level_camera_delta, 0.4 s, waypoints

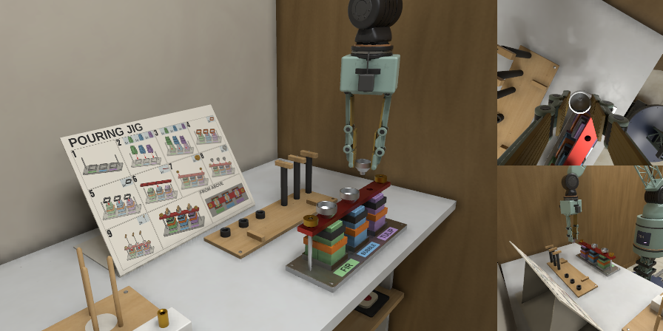R 270 303 915, -1 100 1, 92 1 -40, 39. Camera 456, -1 32 95, 100 3 0

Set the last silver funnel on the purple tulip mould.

R496459461499499499494
